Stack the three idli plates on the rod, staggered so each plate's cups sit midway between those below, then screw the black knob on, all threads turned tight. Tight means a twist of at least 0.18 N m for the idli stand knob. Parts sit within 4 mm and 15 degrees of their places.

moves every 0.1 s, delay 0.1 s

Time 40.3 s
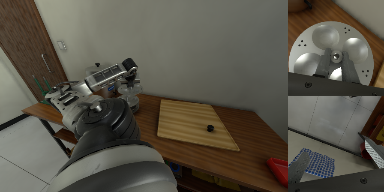C531 R592496166500600500468500595110e536475136 L475571402487577563598500521020e426548325 E572531

L490501500
L496501500
hold
hold
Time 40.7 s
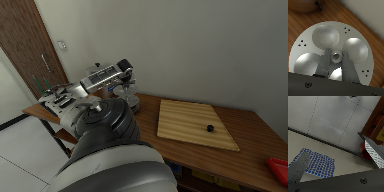C531 R592496166500600500468500595110e536475136 L468572402483577562597500526020e425549322 E572531

hold
L500503500501500501500
L500507499
L500510499
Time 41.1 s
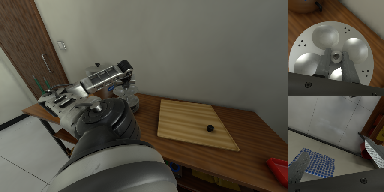C531 R592496166500600500468500595110e536475136 L468574402483576563597501526020e425549322 E572531

L500511500
L500513500
L500515500
L500518500
